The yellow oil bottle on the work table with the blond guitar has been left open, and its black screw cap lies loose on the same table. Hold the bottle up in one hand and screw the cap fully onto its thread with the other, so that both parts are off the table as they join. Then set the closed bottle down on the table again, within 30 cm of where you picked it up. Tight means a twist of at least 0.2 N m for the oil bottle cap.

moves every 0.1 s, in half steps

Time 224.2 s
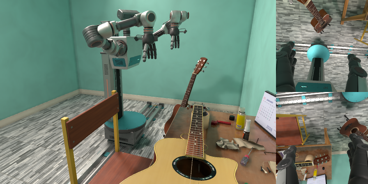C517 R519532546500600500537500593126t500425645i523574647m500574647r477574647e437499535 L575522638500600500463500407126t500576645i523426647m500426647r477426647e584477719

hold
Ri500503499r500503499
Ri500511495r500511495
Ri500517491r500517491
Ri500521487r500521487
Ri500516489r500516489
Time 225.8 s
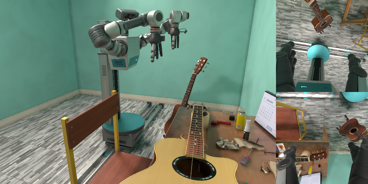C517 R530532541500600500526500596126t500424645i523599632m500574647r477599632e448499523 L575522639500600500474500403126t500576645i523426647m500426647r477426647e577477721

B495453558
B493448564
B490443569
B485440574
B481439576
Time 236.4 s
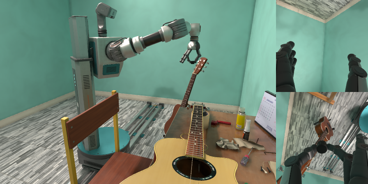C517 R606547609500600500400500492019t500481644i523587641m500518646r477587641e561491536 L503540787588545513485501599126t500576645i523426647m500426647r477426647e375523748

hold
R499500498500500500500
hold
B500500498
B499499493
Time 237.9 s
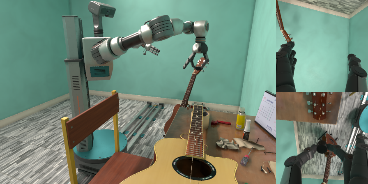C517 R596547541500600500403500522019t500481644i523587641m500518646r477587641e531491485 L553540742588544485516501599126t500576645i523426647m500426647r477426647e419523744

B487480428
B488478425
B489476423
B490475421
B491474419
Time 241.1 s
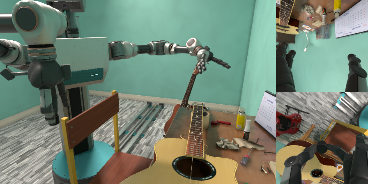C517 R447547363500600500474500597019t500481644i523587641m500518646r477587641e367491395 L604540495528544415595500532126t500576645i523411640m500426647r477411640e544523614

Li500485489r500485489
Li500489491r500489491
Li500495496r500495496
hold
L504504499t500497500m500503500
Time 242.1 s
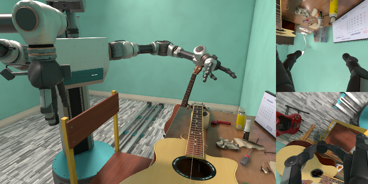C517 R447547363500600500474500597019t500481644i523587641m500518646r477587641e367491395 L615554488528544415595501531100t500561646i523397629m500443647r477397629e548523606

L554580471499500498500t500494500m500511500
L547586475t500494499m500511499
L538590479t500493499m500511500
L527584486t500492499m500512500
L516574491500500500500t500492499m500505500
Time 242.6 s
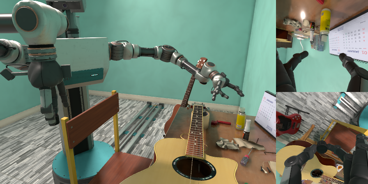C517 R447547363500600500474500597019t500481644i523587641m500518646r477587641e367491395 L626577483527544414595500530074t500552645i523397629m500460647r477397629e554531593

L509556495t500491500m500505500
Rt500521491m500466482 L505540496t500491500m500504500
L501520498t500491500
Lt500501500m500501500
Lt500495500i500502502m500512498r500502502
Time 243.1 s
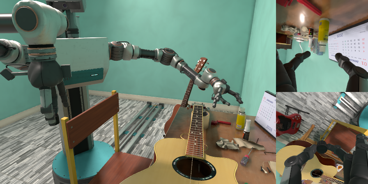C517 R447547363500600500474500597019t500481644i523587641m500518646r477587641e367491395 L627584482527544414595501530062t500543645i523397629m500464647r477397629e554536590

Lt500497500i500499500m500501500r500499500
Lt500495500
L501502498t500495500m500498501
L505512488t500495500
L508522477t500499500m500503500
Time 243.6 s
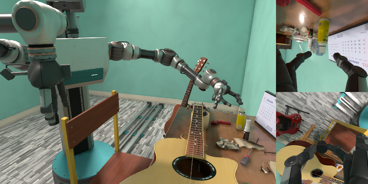C517 R447547363500600500474500597019t500481644i523587641m500518646r477587641e367491395 L627586480527544414595500530053t500537645i523398630m500467647r477398630e554537589

L510532468t500495499i500501501m500509498r500501501
L511540464t500498500i500499499m500500499r500499499
L510544462501500498500t500498500i500499499m500498500r500499499
L509544466
L508538477e501522465
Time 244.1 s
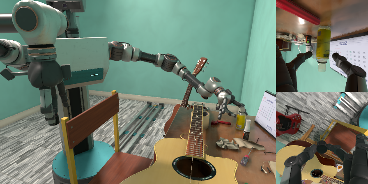C517 R447547363500600500474500597019t500481644i523587641m500518646r477587641e367491395 L630597471527544414595500530049t500535645i523399630m500468646r477398630e556545576

L505532486
L502522491
L502514493
L501508498
hold
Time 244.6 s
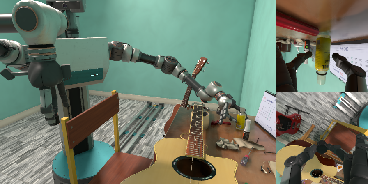C517 R447547363500600500474500597019t500481644i523587641m500518646r477587641e367491395 L631602469527544414595499530049t500535645i523399630m500468646r477399630e555549572

hold
hold
Lt500495500m500505500
hold
Lt500495500
Lt500495500m500504500
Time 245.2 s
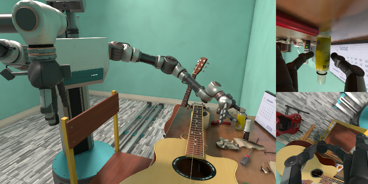C517 R447547363500600500474500597019t500481644i523587641m500518646r477587641e367491395 L631602469527544414595499530041t500531645i523399630m500472646r477399630e555549572

Lt500495500m500504500
Lt500495500m500504500
Lt500495500m500504500
Lt500495500m500504500
Lt500499500m500501500
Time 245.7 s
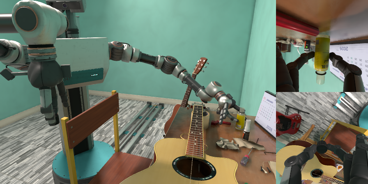C517 R447547363500600500474500597019t500481644i523587641m500518646r477587641e367491395 L631602469527544414595499530031t500525645i523399630m500476647r477399630e555549572

Lt500491497i500501500m500515495r500501500
Lt500483494i500504503m500527489r500504503
Lt500477491i500506505m500534484r500506505
R505498505500498500500 L500490500i500506504m500532485r500506504
R513498511500494500500 L500474500t500477491i500504503m500533485r500504503
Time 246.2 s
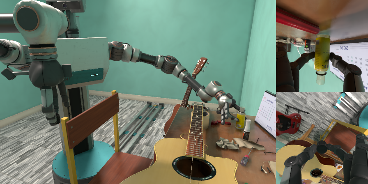C517 R448547364500600500473500596019t500481644i523587641m500518646r477587641e368491395 L631600469527544414595499530028t500524645i523409638m500478646r477409638e555548572

R521496517500492500500 L500454500i500503502r500503502
R529494523500488500500 L500436500
R540492531500484500500 L498420499
R547492537500482500500e538490508 L493404498
R550492540500480500500e540490510 L475406490
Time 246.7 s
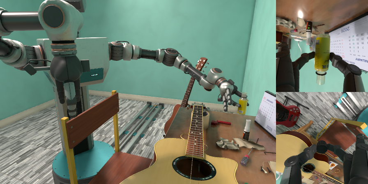C517 R458545372499600500460500591019t500481644i523587641m500518646r477587641e375490396 L629579468528544415595499531028t500524645i523413641m500479646r477413641e557536577

R550490540500480500500e542492511 L449420479
R550490540500480500500e542494511 L427444468500504500500i500498499r500498499
R550490540499478498500e542496511 L415470461500508500500
R550490540499478498500e543496513 L408488459501512502500
R552492540502480499500e546496516 L406496459501512502500
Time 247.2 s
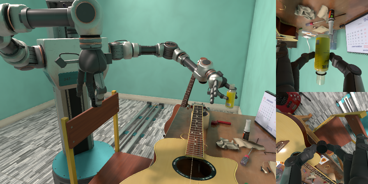C517 R471543382500600500443500582019t500481644i523587641m500518646r477587641e387489400 L610569460524544414597499526028t500524645i523412641m500479646r477412641e557525582

R553490541502480499500 L405498458500512500500
R550490540500480500500 L405502458500514500500
R550492540499480498500 L403502458500514500500
R550490540499480498500 L405500458500514500500
R550490540500480500500e549494528 L406500459501514502500
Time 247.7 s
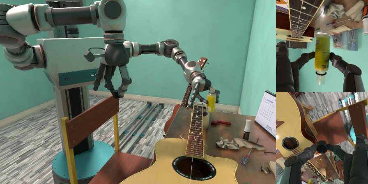C517 R487540394500600500427500568019t500481644i523587641m500518646r477587641e401489405 L580569447512544411599499513028t500524645i523411640m500479646r477411640e558521579

R551490542500478500500 L406500459501512502500
R550490540499478498500 L406500459500512500500
R550492538499480498500 L403502458500514500500
R550492540500480500500 L405502458500514500500
R553490541500480500500e553500541 L405500458500512500500
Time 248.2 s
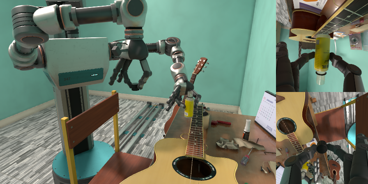C517 R501537406500600501415500552019t500481644i523587641m500518646r477587641e415489414 L553570435502545410600499501028t500524645i523411640m500479646r477411640e559517568

R552494540500486500500e554498545 L406500459500512500500
R550498540499492498500 L406500459500512500500
R547508537 L408500461500512500500
R540520531 L415502463498512501500
R532528525 L427502468498510501500
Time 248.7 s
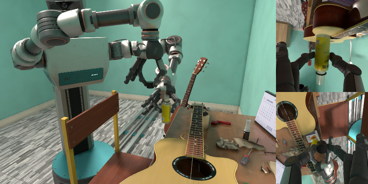C517 R514540416500600500412500547019t500481644i523587641m500518646r477587641e429491425 L528570424492544411600500490028t500524645i523411640m500479646r477411640e559515552

R524530518 L439500473
R516524512 L453498480
R508518508 L467500486
R505510505 L481500493
R502504501
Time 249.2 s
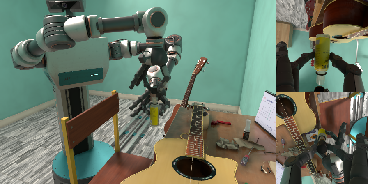C517 R518545418500600500412500547019t500481644i523587641m500518646r477587641e432495428 L518570420491544411599499489028t500524645i523411640m500479646r477411640e557514543

hold
hold
Ri500503498r500503498
Ri500497502r500497502
Ri500499500r500499500
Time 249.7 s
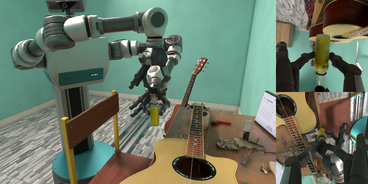C517 R518545418501600500412500547019t500481644i523587641m500518646r477587641e432495427 L518570420490544411599500489028t500524645i523411640m500479646r477411640e557514543

Ri500487507r500487507
Ri500487507r500487507
Ri500486506r500486506
Ri500487505r500487505
Ri500486505r500486505
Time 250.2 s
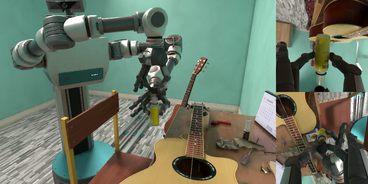C517 R518545418501600500412500547019t500481644i523566651m500518646r477566651e432495427 L518570420490544411599500489028t500524645i523411640m500479646r477411640e557514543

Ri500486504r500486504
Ri500491502r500491502
hold
hold
R501502502
R503506503
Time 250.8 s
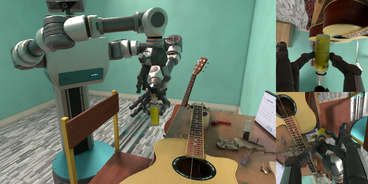C517 R518545418501600500412500547019t500481644i523555654m500518646r477555654e432495427 L518570420491544411599500489028t500524645i523411640m500479646r477411640e557514543

R503508503
R501510502
R500512500
R500512500e502498501
R500510500501500502500
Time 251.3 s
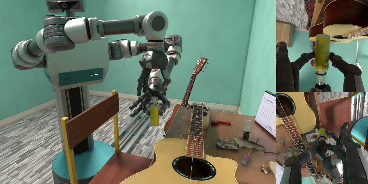C517 R518548419501600500412500547019t500481644i523555654m500518646r477555654e432496427 L518570420491544411599499489028t500524645i523411640m500479646r477411640e557514543

R500506500
R500504500
R500504500
R500504500
R500504500
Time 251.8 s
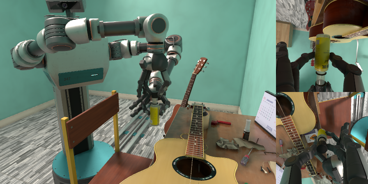C517 R518549419500600500412500547019t500481644i523555654m500518646r477555654e433497428 L518570420491544411599499489028t500524645i523411640m500479646r477411640e557514543

R500504500
R500506500
R500506500
R500506500
R500508500
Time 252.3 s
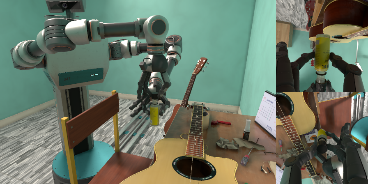C517 R518551419500600501412500547019t500481644i523555654m500518646r477556654e433497427 L518570420490544411599499489028t500524645i523411640m500479646r477411640e557514543

R500508500
R501510502
R501498502 L500500500
hold
hold
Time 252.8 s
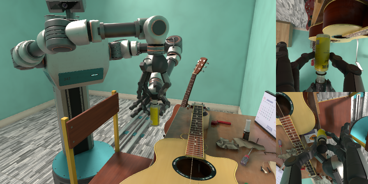C517 R518551419499600501412499547019t500481644i523555654m500518646r477556654e433498427 L518570420491543410599499489028t500524645i523411640m500479646r477411640e557515543

hold
hold
hold
R500502500
R500506500
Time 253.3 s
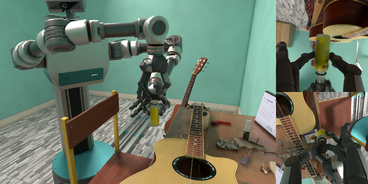C517 R518551419500600501412499547019t500481644i523555654m500518646r477556654e433498427 L518570420490544410599499489028t500524645i523411640m500479646r477411640e557515543

R500508500
R500510500 L500498500
R501510502
R500498500 L500500500500500500500
L500498500
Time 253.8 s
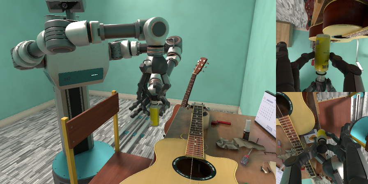C517 R518552419499600501412499547019t500481644i523555654m500518646r477557654e433498427 L518571420491542410599498489028t500524645i523411640m500479646r477411640e557516543

hold
R500500500
hold
hold
hold
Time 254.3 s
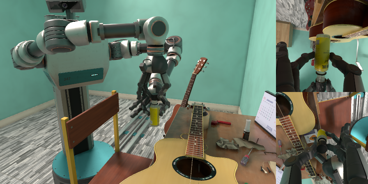C517 R518552419499600501412499547019t500481644i523555654m500518646r477557654e433498427 L518571420491543410599499489028t500524645i523411640m500479646r477411640e557516543

R501506502
R501510502
R500510500
R500498500 L500498500500500500500
hold
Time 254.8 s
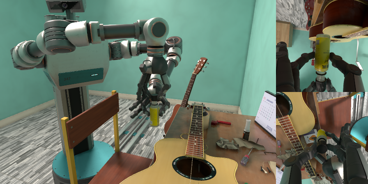C517 R518552419499600501412499547019t500481644i523555654m500518646r477557654e433499427 L518571420491542410599498489028t500524645i523411640m500479646r477411640e557516544

hold
hold
hold
L500500500
Ri500506498r500506498
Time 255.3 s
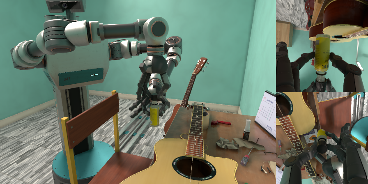C517 R518552419500600501412499547019t500481644i523555654m500518646r477557654e433498426 L518571420491543410599498489028t500524645i523411640m500479646r477411640e557516544

Ri500495500r500496500
Ri500491501r500490501
Ri500489502r500488502
Ri500490501r500487502
Rr500490501
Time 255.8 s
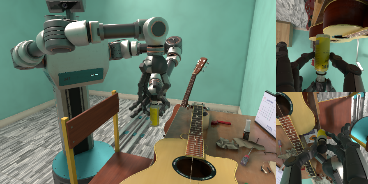C517 R518552419500600501412499547019t500481644i523547655m500518646r477548655e432498426 L518571420490543410599498489028t500524645i523411640m500479646r477411640e557516544

hold
Ri500496499r500496500
Lt500476490m500532486
hold
hold
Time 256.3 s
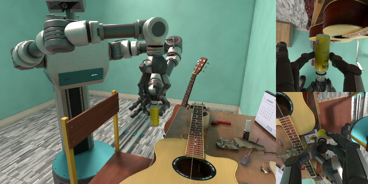C517 R518552419500600500412500547019t500481644i523540654m500518646r477542655e432498426 L518571420491543410599498489028t500524644i523411640m500478646r477411640e557516543

R500502500
R500504500
R500506500
R500508500
R500508500
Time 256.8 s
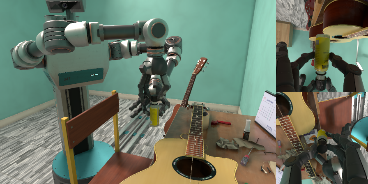C517 R518553419500600500412500547019t500481644i523540654m500518646r477542655e432499426 L518571420491543410599498489028t500524644i523411640m500478646r477411640e557516543

R500508500
R500508500
hold
hold
hold
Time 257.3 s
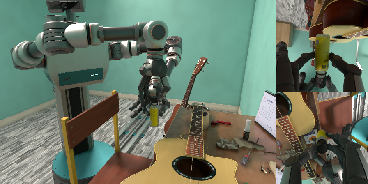C517 R518554419500600500412500547019t500481644i523540654m500518646r477542655e432500426 L518571420491543410599499489028t500524644i523411640m500478646r477411640e557516543

Ri500502498r500506498
Ri500494499r500497499
Ri500493499r500495499
Ri500491499r500492499
Ri500493499r500493499
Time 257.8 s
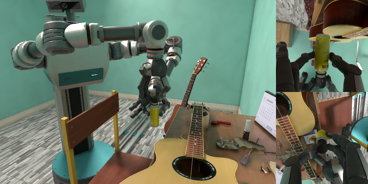C517 R518554419500600500412500547019t500481644i523534653m500518646r477538654e432500426 L518571420490543410599499489028t500524644i523411640m500478646r477411640e557516543

Ri500494498r500494499
Ri500495498r500494499
hold
hold
R500502500498528501500
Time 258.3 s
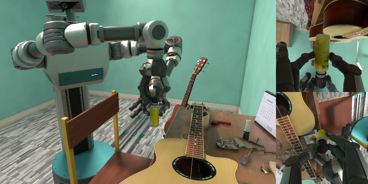C517 R518554419500600500412500547019t500481644i523526650m500518646r477531652e432500426 L518571420490543410599499489028t500524644i523411640m500478646r477411640e557516543

R500502500498558501500
R501502502500580500500e497488505
R501502502500596500500
R502502499500604500500
R502502499500604500500e503488510
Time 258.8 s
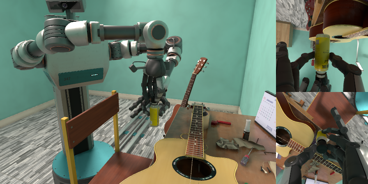C517 R518554419500600500471500596019t500481644i523526650m500518646r477530652e433498427 L518571420490543410599499489028t500524644i523411640m500478646r477411640e557516543

R500502500498602501500
R500502500498602501500e503486510
R500502500500604500500
R502502499500604500500e503488512
R501502498500604500500
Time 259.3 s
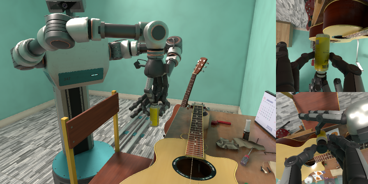C517 R518555419499600500565500576019t500481644i523526650m500518646r477530652e433494430 L518571420490543410599499489028t500524644i523411640m500478646r477411640e557516543

R500502500500604500500e505486511
R500502500500604500500
R500502500500602500500
R500504500500602500500e504486514
R500502500501604502500
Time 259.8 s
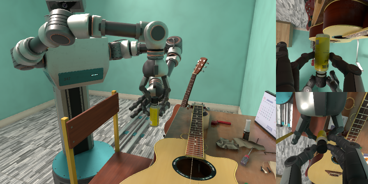C517 R518555419500600501599501487019t500480644i523526650m500518646r477530652e434490433 L518571420490543410599499489028t500524644i523411640m500478646r477411640e557516543

R500500500501604502500e504500505
R500502500500602500500
R500504500500602500500e497500497
R500502500500604500500
R500502500500604500500e499500496
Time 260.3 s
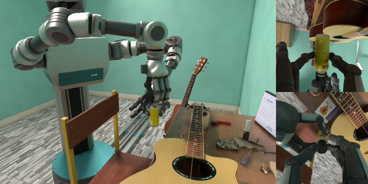C517 R518555419500600501542501409019t500481644i523526650m500518646r477530652e434489433 L518571420490543410599499489028t500524644i523411640m500478646r477411640e557516543

R500502500501602502500
R500504500501598502500e500504500
R501504502500590500500
R498502501500576500500
R498502501500562500500e499498498
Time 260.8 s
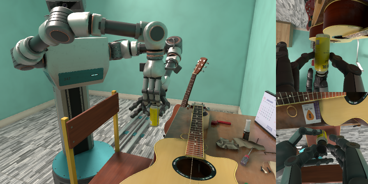C517 R518555419500600501457501410019t500481644i523526650m500518646r477530652e434488433 L518571420490543410599499488028t500524644i523411640m500478646r477411640e557516544

R501502502500548500500e498506494
R500502500500536500500
R500502500500528500500
R500502500500520500500
R500502500500512500500
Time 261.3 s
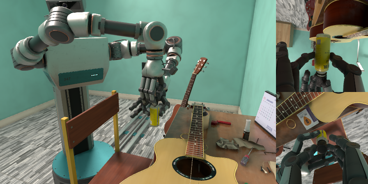C517 R518555419501600500431501428019t500481644i523526650m500518646r477530652e433489433 L518571420490543410599498488028t500524645i523411640m500479645r477411640e557516544

hold
hold
Rt500502498i500496498m500487494r500496498
Rt500485500m500507499
Ri500496498m500506499r500496498
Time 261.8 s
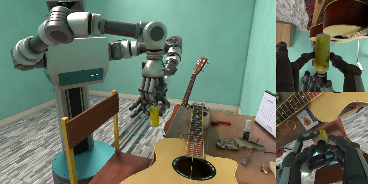C517 R518555419501600500429501429023t500476644i523523649m500517645r477527651e433489433 L518571420490543410599498488028t500524645i523411640m500479646r477411640e557516544

Rt500485500i500496498m500508500r500496498
Rt500488500m500510501r500496498
Rt500494500m500511501r500496498
Rt500498500r500496498
Rm500504501
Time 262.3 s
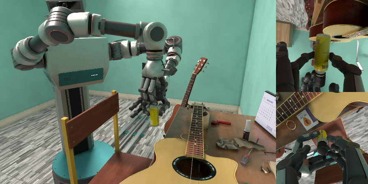C517 R518556419500600501429501430051t500462644i523520647m500530646r477522648e433489433 L518571420491543410599498489028t500523644i523411640m500478646r477411640e557516543

hold
hold
R500474500
R498448499
R481432493
